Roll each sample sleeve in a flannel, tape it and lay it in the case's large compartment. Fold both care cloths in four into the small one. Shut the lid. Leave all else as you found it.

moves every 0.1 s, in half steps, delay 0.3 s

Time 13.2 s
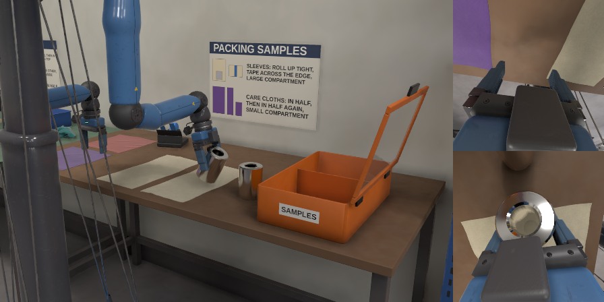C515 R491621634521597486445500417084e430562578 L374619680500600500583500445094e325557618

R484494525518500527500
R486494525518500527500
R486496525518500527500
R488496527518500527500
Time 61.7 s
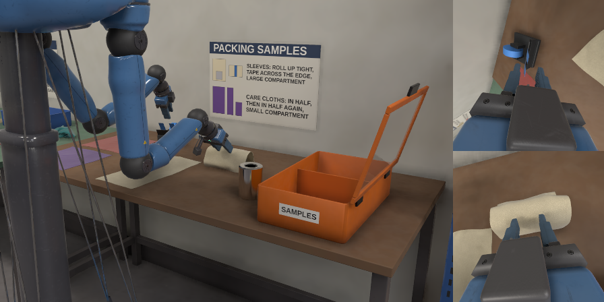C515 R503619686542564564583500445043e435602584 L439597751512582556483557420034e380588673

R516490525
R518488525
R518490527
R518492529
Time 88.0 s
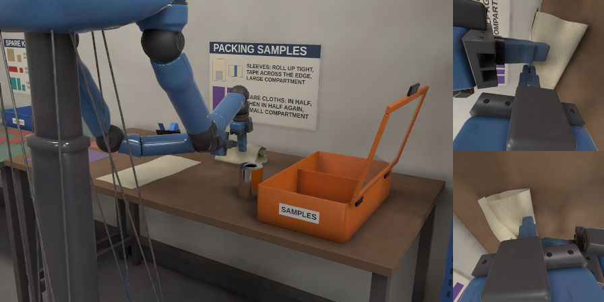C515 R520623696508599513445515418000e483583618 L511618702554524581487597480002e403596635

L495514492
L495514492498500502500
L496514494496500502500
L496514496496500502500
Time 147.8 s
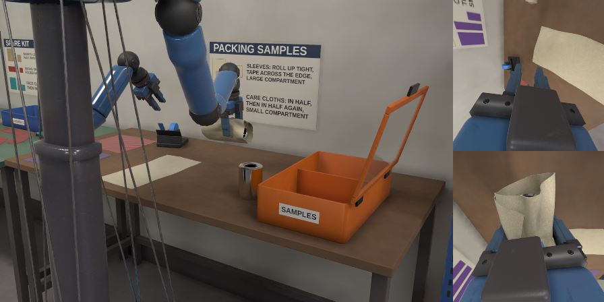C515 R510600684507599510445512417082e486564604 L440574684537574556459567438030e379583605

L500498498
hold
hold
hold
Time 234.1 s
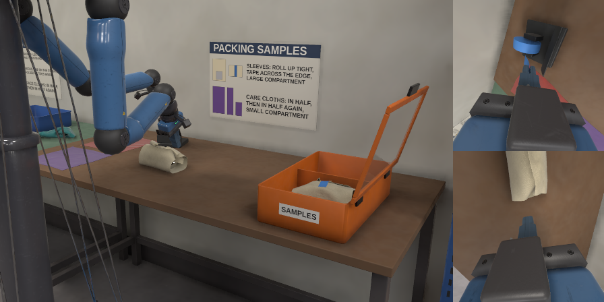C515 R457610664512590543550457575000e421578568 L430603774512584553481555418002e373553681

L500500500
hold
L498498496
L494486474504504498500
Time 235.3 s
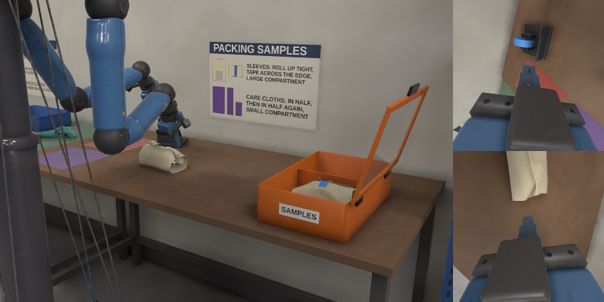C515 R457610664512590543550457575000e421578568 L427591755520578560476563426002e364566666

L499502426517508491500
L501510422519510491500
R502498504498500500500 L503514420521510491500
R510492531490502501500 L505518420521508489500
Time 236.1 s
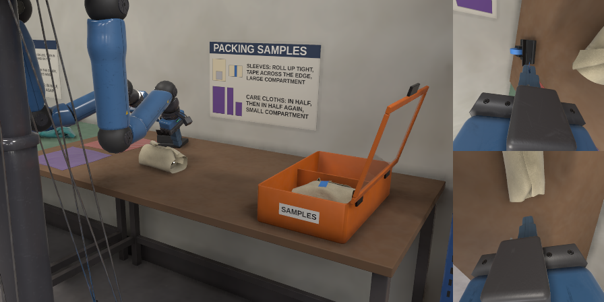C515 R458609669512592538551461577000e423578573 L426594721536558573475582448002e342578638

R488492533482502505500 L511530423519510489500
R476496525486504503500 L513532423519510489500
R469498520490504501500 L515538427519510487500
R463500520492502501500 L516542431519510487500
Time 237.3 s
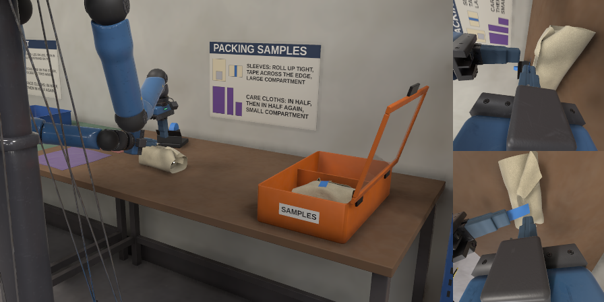C515 R440608690507599510558488581000e428571608 L433612684557524579486597481002e322578631

R500498500500500500500
R500500500 L500500500
R502510500 L500508502504500498500
R502522502 L502514504506500494500
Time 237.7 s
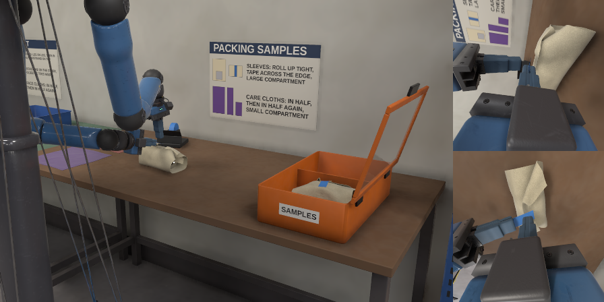C515 R437608691506599508558490580000e426570609 L433611684557524579486597481002e322578631

R502530502 L502516504506500494500
R504532502 L502518502506500496500
R504530502 L502514500504500496500
R502524502 L500508500502500498500
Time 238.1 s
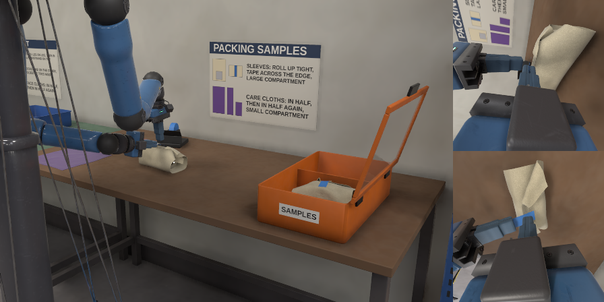C515 R438612691507599508558490580000e426571609 L433614685557520580488598484002e323578631

R500518500 L498506500
R500512500 L500504500
R500506500 L500502500
R502502502
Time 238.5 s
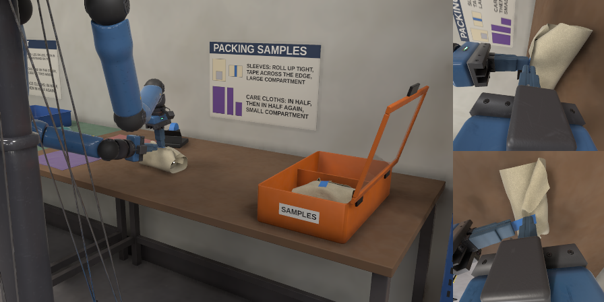C515 R438618692507599508558490580000e426571608 L433617685557517580490599486002e325578632

R505502508 L504500504
R511500515 L509500513
R513500517 L511500515
R513502517 L511500515
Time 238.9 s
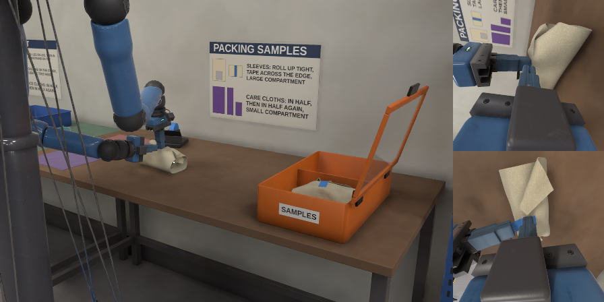C515 R438619692507599508558490580000e426571608 L433617685557517580490599486002e325578632

R511502515 L511500515
R511502515 L509500515
R511502515 L509498515
R511502517 L511498515
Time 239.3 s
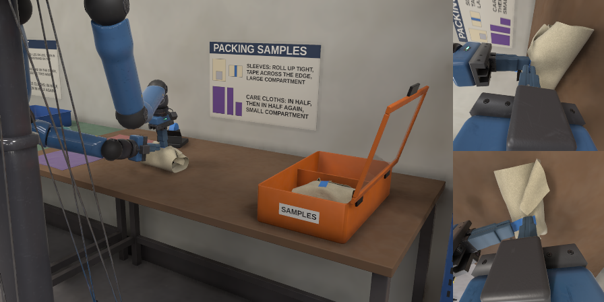C515 R441619695507599508559490580000e427569611 L436617689557517580490599486002e328578632

R513502517 L511498515
R511504515 L511498515
R507504508 L505500508
hold
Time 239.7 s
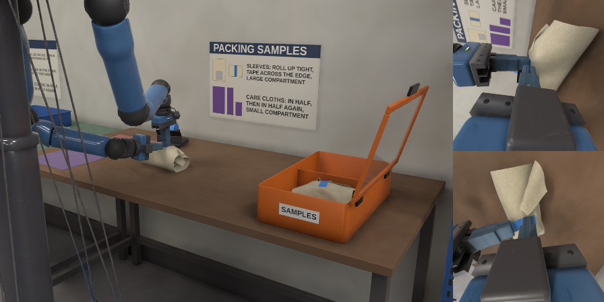C515 R443619699506599508558490580000e429568615 L438617692557517580490599486002e331578632

hold
hold
hold
R500506500 L500500500500500500512
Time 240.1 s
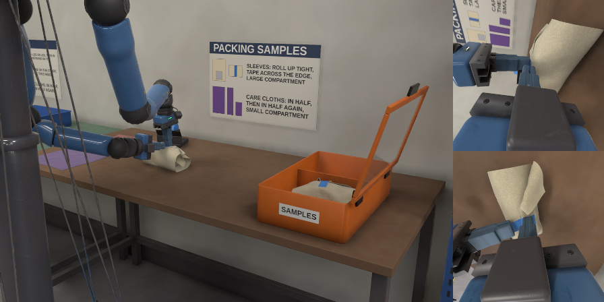C515 R444619700506599508559490580000e429566617 L439617694557517580490599486002e332578632

L502494500
L500488500
L498492498
L496502494498500502500
L495508492494500504500
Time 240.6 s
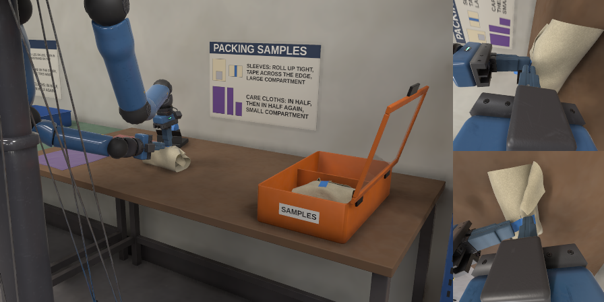C515 R444619700506599508559490580000e429566617 L439617694557517580490598486002e332578632

L493510490492500505500
L491512489492500507500
L491514489490500507500
L493514490490500507500
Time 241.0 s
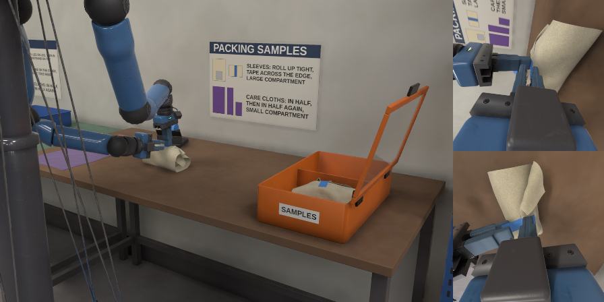C515 R444619700507599508559490580000e429566617 L439617693557520580488598484014e331578632

L495516490490500507500
L495516490490500507500
L493516490489500509500
L491514489490500507500
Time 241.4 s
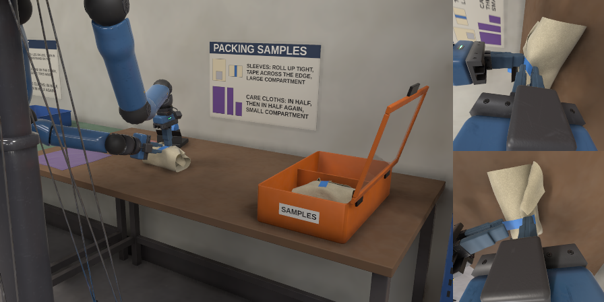C515 R444619701507599508559489580000e429566617 L437620690556529578483596477013e329578632

L491512489492500505500
L491506487494500504500
L491502487496500504500
hold
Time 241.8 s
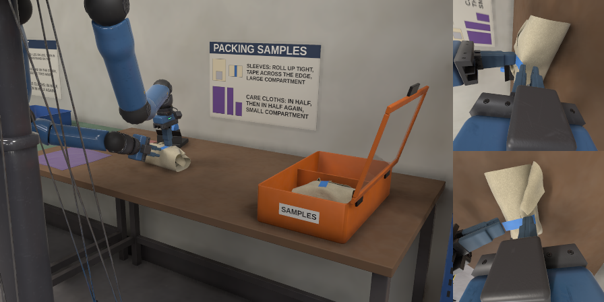C515 R444619701507599508559489580000e429566617 L435623688554538575478592469014e328578631

L500500498
hold
hold
hold
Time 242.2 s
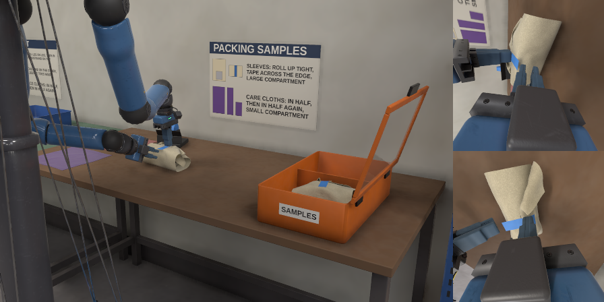C515 R444619701507599508559489580000e429566617 L433624685553542574475591466014e326578631

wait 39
L500496500500500500494
L496482496504500496500
L494466494508500493486
L500458500510500493500
L507458510510500493500
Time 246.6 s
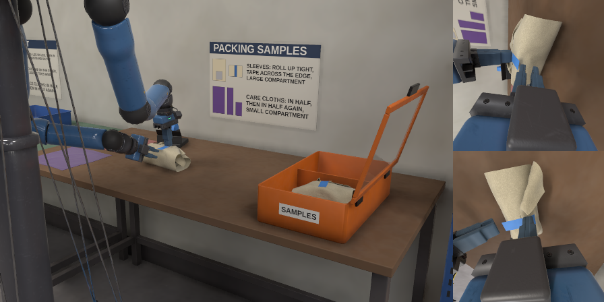C515 R444619701507599508559489580000e429566617 L433623685553541574476591467014e326578631

L520472527510500493500
L531490542508500495500
L531506542504500496500
L526518536
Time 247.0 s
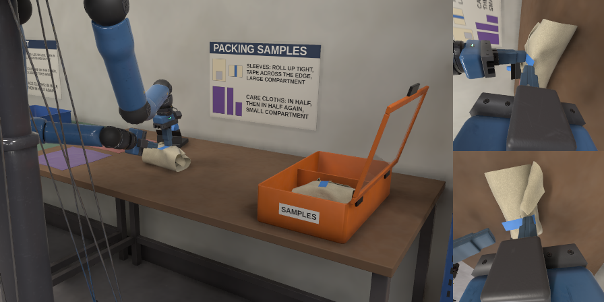C515 R444619701507599508559489580000e429566617 L434614686555532577481595474000e324578631

L515520523
L505514508
L498508498498500502500
L494506494
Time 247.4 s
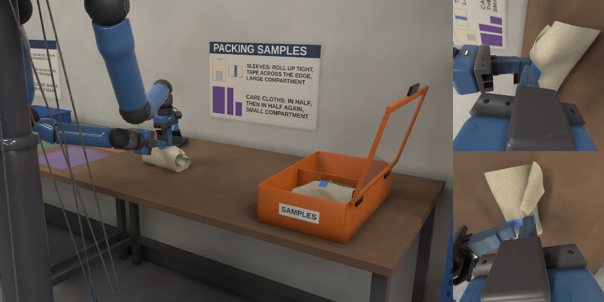C515 R445619701507599508559489580000e429566617 L440616695556529578483596477000e332578632

L494506494498500502500
L496506494
L496508494
L494508494
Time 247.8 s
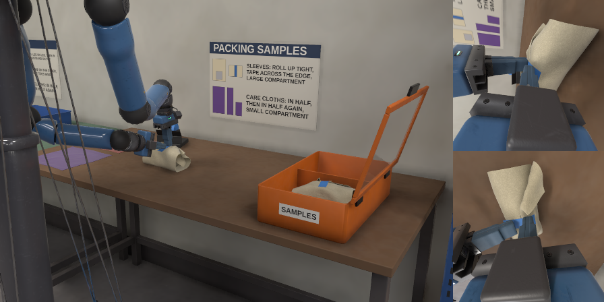C515 R444619701507599508559489580000e429566617 L440618694556530578482595476000e333578632

L494508494
L496510494
L496510496
L496508496
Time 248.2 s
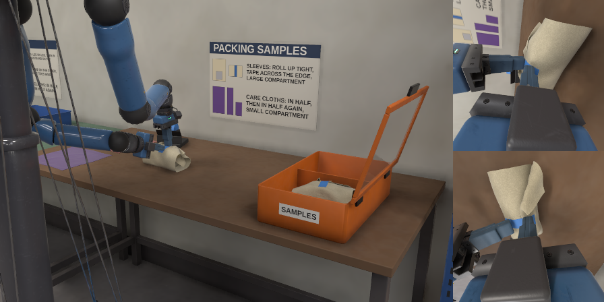C515 R444619700507599508559489580000e429566617 L439620693555530577482595476000e332578632

L493502492498500502500
L489494485496500504500
L481476481494500506500
L477462479492500505500
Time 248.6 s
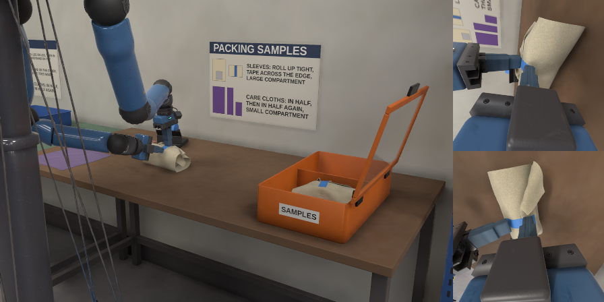C515 R444619700507599508559489580000e429566617 L438621691555531577482595475000e331578632

L485472485494500504500
L494490496
hold
hold
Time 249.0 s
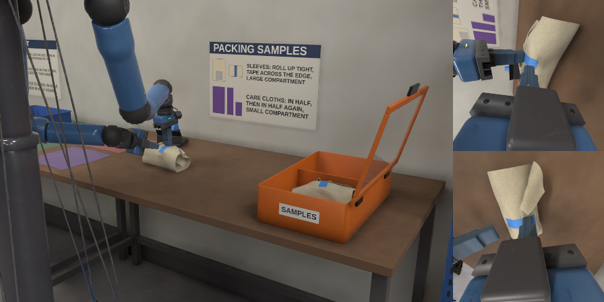C515 R444619701507599508559489580000e429566617 L434616687554537576478593470000e325578631

hold
hold
R500492498 L468484502492498505510
R498478498500500500530 L435468506483496511508
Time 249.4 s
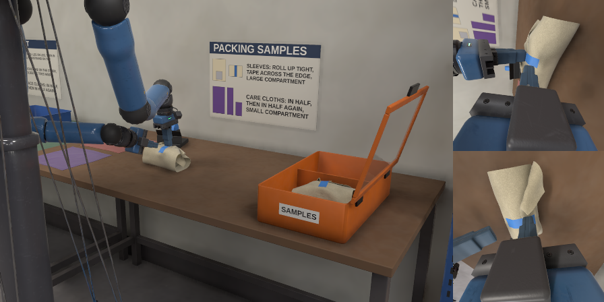C515 R444619701507599508559489580000e429566617 L433615687554537576478593470000e324578631

R494472498500500500500 L423464509479496513500
R490476495500500500540 L423464511479496515510
R490482495500500500540 L425464515481496515500
R490490495500500500540 L429464520481496515516
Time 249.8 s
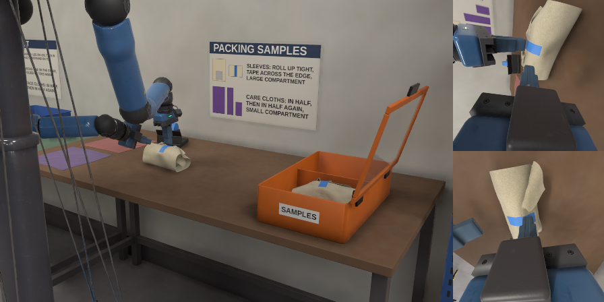C515 R444616700507599508559489580000e429567617 L424611688550546573474589462000e318577629

R492496496498500502540 L430466524479498515500
R492502496496500502540 L430466526475498516522
R492508496496500502532 L432464528473500518500
R492512496496500502500 L432464528473500518512
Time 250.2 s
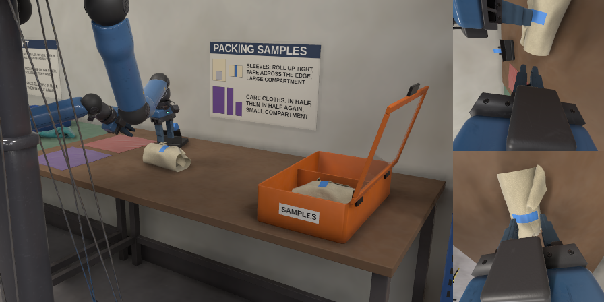C515 R442613699506599508559489580055e428567616 L408603692543563565465578448018e310575623

R494508498498500502500 L432464532473500520500
L436468532475500518500
L461480520483500511500
L488494507
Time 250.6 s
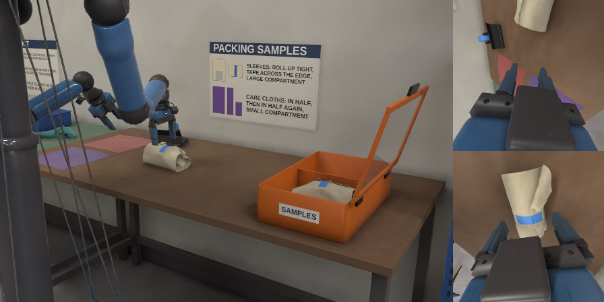C515 R440615698505600505559493581094e428567617 L392595697533580550456560433045e315575618

L498500502500498502500
hold
R500506500
R504538500498502502500
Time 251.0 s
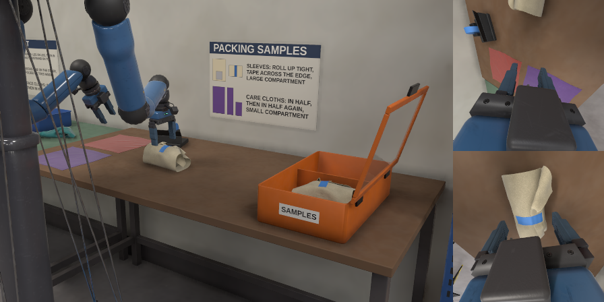C515 R440615699505600505559493581094e428567617 L385591701528586542452550428045e324577621

R508570503
R508572503
R504560502
R502550502
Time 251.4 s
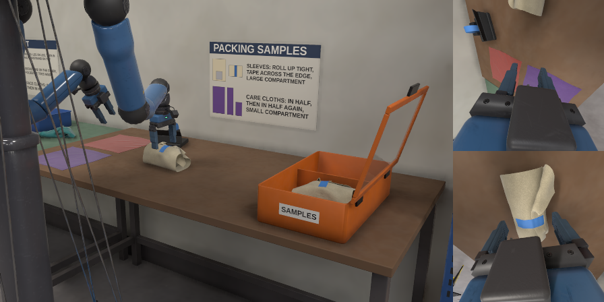C515 R441621699504600504559494580094e428566617 L385591701528586542452550428045e324577621

R502540500
R500522500
R500506500
hold
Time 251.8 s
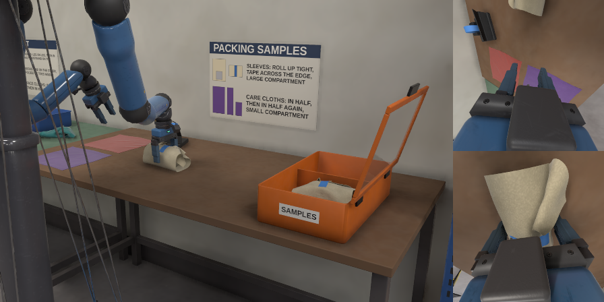C515 R442634699504600504559495580094e429566618 L385591701528586542452550428045e324577621

R500500500500500500460
R500500500500500500460
R500498500500500500460
hold
R500500498500500500490
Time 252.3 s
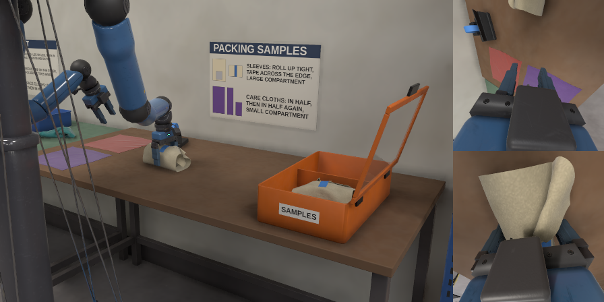C515 R442636699504600504559494580094e429566618 L385591701528586542452550428045e324577621

R500500500500500500490
R500500500500500500490
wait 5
R500486500
R500472500
R500460502502500498500
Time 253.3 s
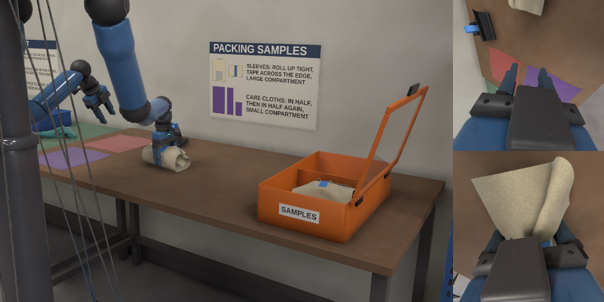C515 R442636699504600504559494580085e429566618 L385591701528586542452550428045e324577621

R498454500504498498490
R500442504506498496490
R500428500506498494490
R498424500506498494500 L498498498
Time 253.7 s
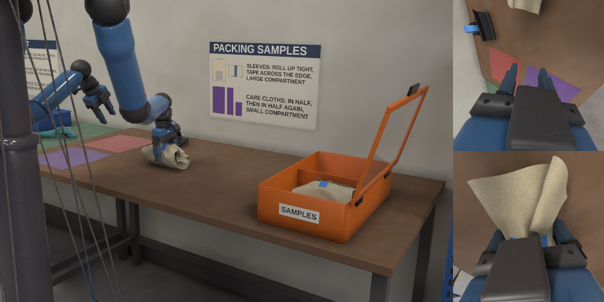C515 R442632699504600504559494580082e429566617 L385592701528586542452550428045e324577621

R498426500506496496500
R498426500506496496500
R500420500506498494500
R500414500506498494500
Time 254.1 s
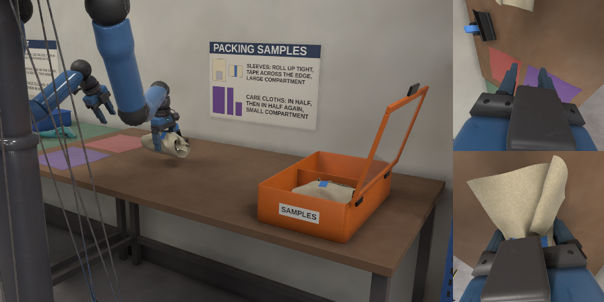C515 R442619699507599509558489581082e428568615 L385591701528586542452550428045e324577621

R498416500506498496500
R498444500504498498500
R498476498
hold
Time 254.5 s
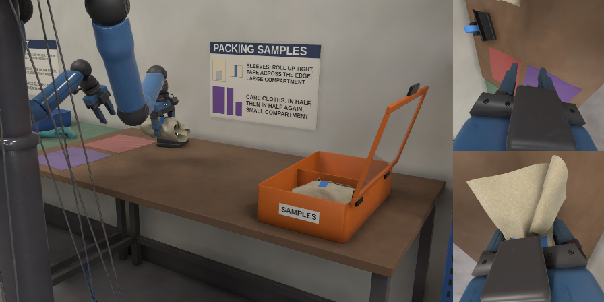C515 R442603700510599513555483582082e428567615 L385591701528586542452550428045e324577621

hold
hold
hold
hold
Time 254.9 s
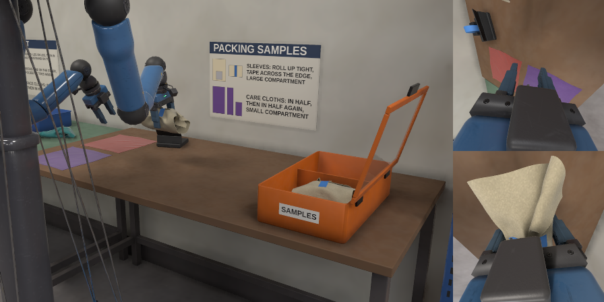C515 R442596700511598515554482582082e428567616 L385591701528586542452550428045e324577621

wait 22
B500499500
B500498500
B499497500
R500492498 B498495500
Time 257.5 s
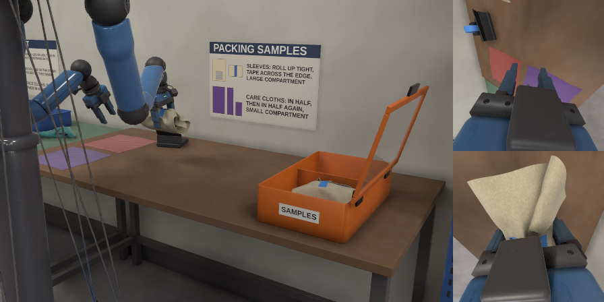C515 R442596700511598515554482582082e428567616 L385591701528586542452550428045e324577621

B498494500
B498493500
B498492500
B498491500
